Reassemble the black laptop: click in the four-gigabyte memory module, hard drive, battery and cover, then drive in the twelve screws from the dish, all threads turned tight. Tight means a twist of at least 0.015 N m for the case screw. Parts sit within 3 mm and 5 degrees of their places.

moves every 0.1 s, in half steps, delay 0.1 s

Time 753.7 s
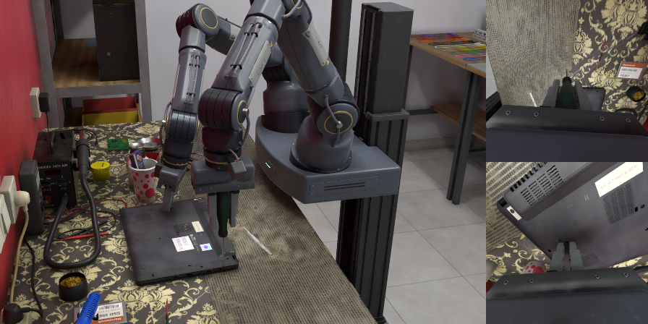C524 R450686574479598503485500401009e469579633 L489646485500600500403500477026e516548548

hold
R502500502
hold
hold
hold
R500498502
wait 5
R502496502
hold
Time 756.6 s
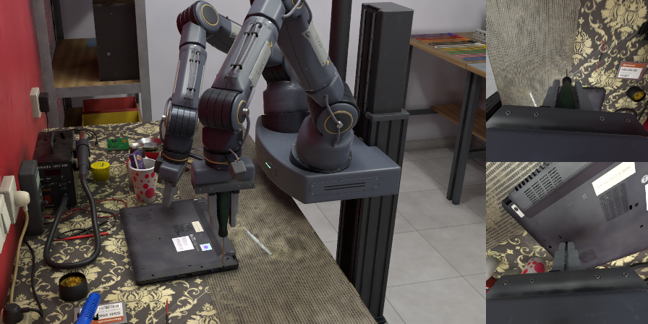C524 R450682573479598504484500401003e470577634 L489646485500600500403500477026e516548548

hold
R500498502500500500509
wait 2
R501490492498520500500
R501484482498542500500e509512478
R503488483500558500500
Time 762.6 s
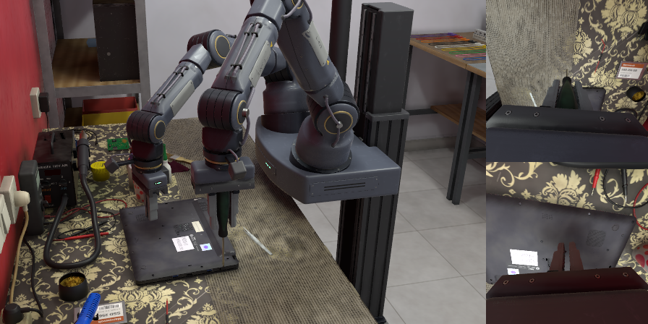C524 R444679551500600500445500583008e477592616 L489646485500600500403500477026e516548548

R507498505500430500497
R507498505500430500500
R507500505500430500500
R507500503500430500500
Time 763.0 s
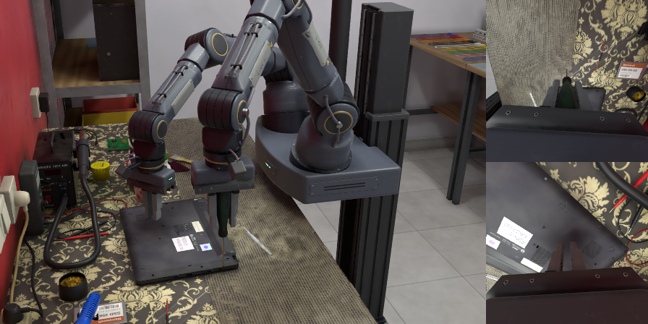C524 R445679552499600500408499538009e475591618 L489646485500600500403500477026e516548548

R507500503500430500500
R507500505500430500500
R507500505500428500500
R505500505500428500500
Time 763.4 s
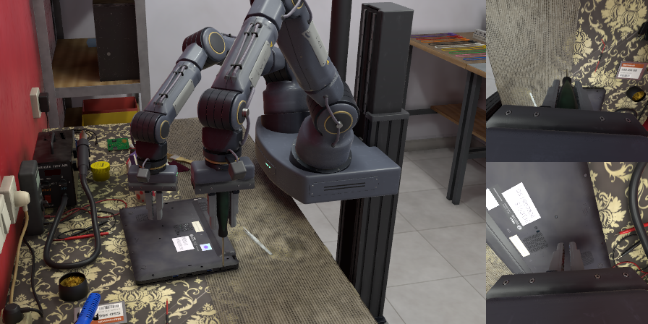C524 R446680552500600500400500493009e474591619 L489646485500600500403500477026e516548548

R505500503500430500500
R505500503500430500500
R507500503500430500500
R507500503500430500500
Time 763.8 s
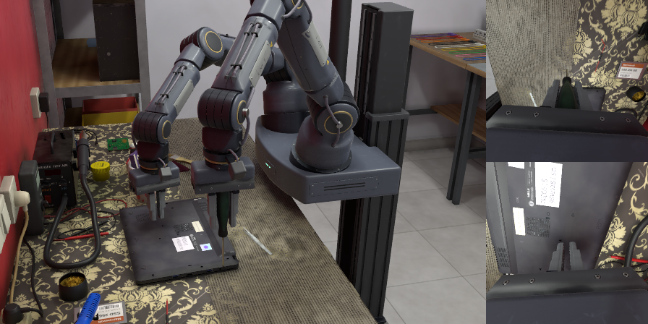C524 R447680552500600500417500444009e472592621 L489646485500600500403500477026e516548548

R507500503500430500500
R505500505500430500500
R503500506500432500500e487512508
R505498503500432500500
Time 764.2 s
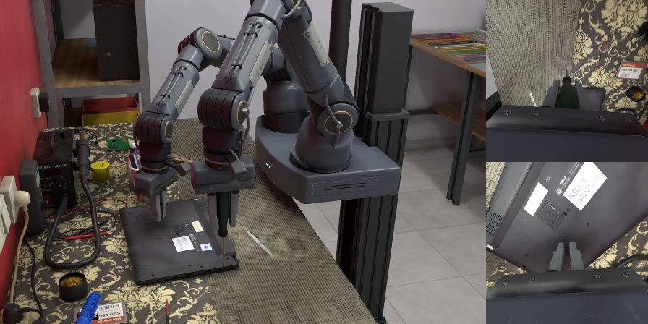C524 R448681553500600500463500407009e470593623 L489646485500600500403500477026e516548548

R507500503500430500500
R507500503500428500500
R507502505500432500500
R513508506500446500500
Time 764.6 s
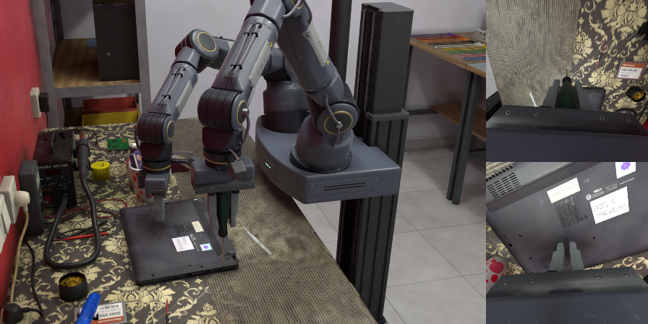C524 R449681553500600500515500401009e468595624 L489646485500600500403500477026e516548548

R520516509500464500500
R515512508498480500500
R507502503
hold
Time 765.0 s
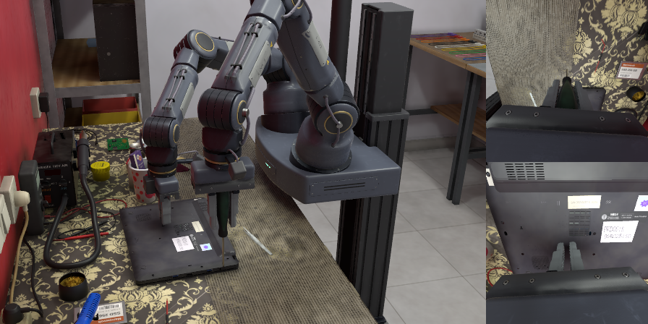C524 R451684554499600500538500407009e468594625 L489646485500600500403500477026e516548548

hold
R494498499500508500500
R485498496500516500500
R483498495500520500500
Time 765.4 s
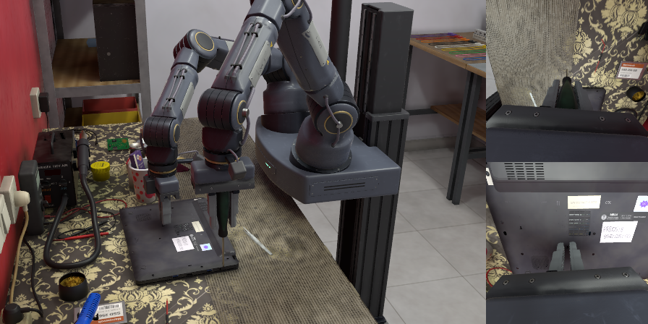C524 R450683554499600500534500406009e468595624 L489646485500600500403500477026e516548548

R487498496500518500500
R494502499500512500500
R498508500
R500510502
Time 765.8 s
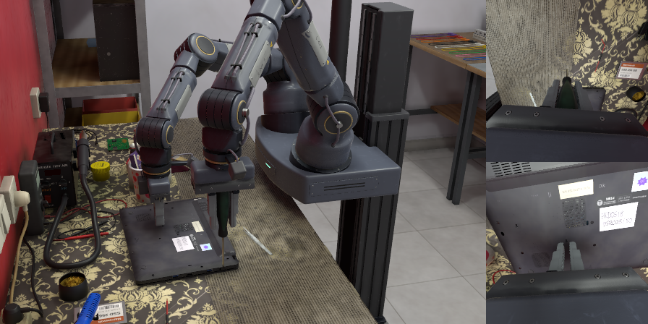C524 R448684553500600500524500403009e468597623 L489646485500600500403500477026e516548548

R502510502
R502506502
R500504502
hold
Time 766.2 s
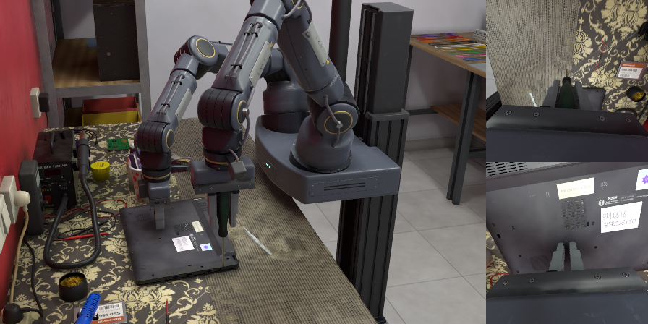C524 R448686552500600500524500403009e468598623 L489646485500600500403500477026e516548548

R503502504
hold
hold
R502498502
hold
R502496502
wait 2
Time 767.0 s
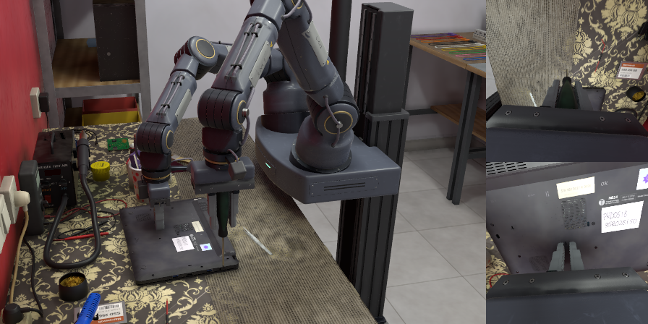C524 R448686552500600500524500403009e468598623 L489646485500600500403500477026e516548548

hold
hold
R501498504500500500491
hold
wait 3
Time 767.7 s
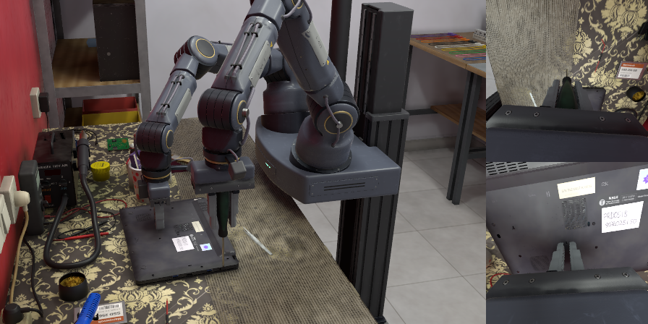C524 R448686553500600500524500403003e468598623 L489646485500600500403500477026e516548548

hold
hold
hold
R502484502500500500509
R502474502
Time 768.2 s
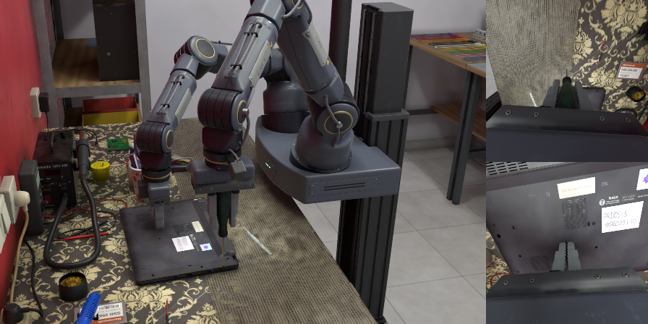C524 R448685553500600500524500403003e468598623 L489646485500600500403500477026e516548548

R502478502
R500492502500500500509
R500498502500500500509
R500498502500500500509
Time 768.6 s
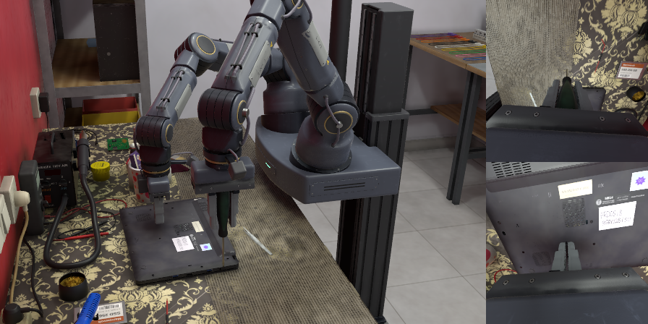C524 R448683553500600500524500403004e468596623 L489646485500600500403500477026e516548548

hold
hold
R502500502500500500509
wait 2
R496476503496502515500
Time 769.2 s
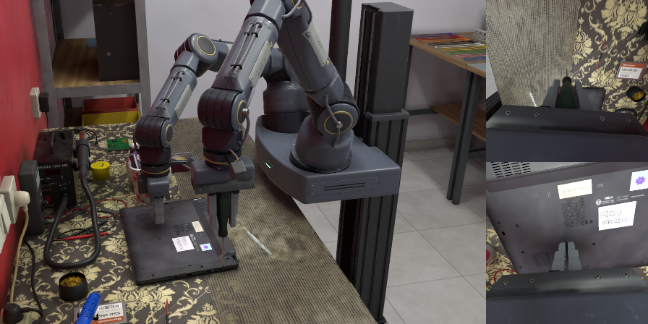C524 R448683552500600500524500403004e469597623 L489646485500600500403500477026e516548548

R492458501493502532500
R490466500490504550500 L503496504
R490490500488504561500e553438479
R489500498487504567500e575448461
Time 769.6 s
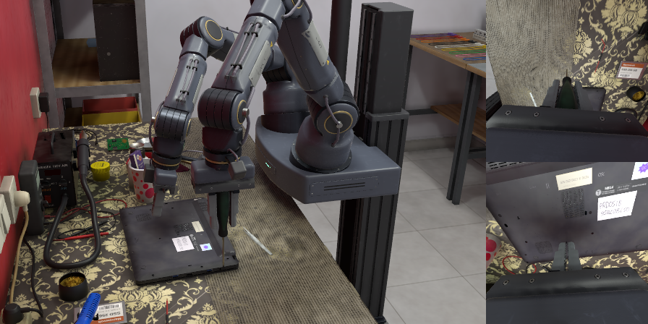C524 R446677552467594494521502402004e476582622 L489646485500600500403500477026e516548548

R492500499487504567500e594466444
R494496499485504569500e610486431
R494494501485504569500
R494498501485506567500
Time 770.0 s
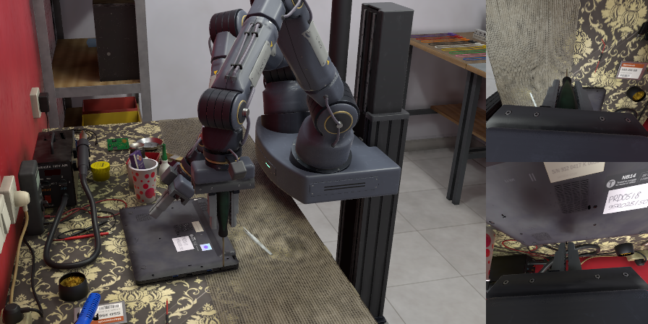C524 R444677552426566488518502402004e498579609 L489646485500600500403500477026e516548548

R496506501486506561500
R498518500492502538500
R500530502497500517500
R501526504
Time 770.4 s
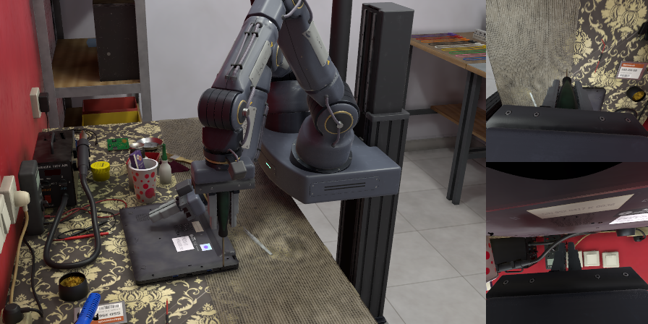C524 R443681551410540486516501401004e510591599 L489646485500600500403500477026e516548548

R502518502
hold
hold
R500500502
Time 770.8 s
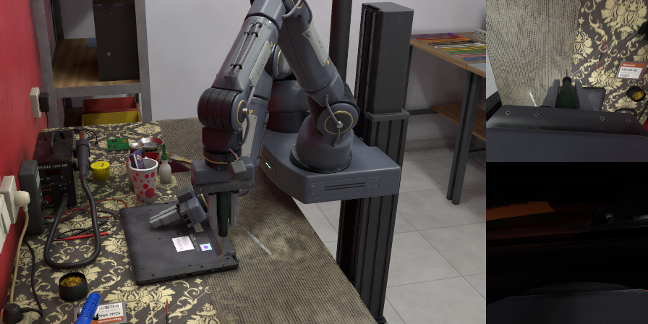C524 R443684551410540486516500401004e511593598 L489646485500600500403500477026e516548548

hold
R500498502500500500510
R502498502500500500505
hold
